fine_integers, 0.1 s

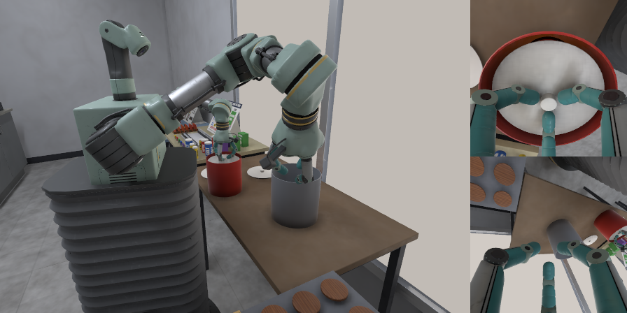R 428 -309 365, 17 47 -87, -14 88 45, 28, tips 0 -22 146, 19 11 147, -19 11 147. L 335 339 160, -2 0 -100, -40 -91 0, 28, tips 0 22 132, 19 -11 133, -19 -11 132. Base. Camera 229 -796 589, 13 93 -34, 99 -15 -3
42832,-30907,36471,-1389,28520,7080,2795,0,-2175,14645,1903,1120,14694,-1902,1122,14695,33510,33897,16004,30734,-6501,-308,2793,0,2197,13223,1876,-1109,13251,-1927,-1090,13239,0,0,0

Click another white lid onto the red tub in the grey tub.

42838,-30909,36469,-1386,28523,7090,2852,0,-2174,14649,1928,1143,14705,-1928,1145,14707,33995,34166,19049,30776,-6230,-321,2801,0,2219,13218,1927,-1160,13265,-1917,-1073,13250,0,-1,0
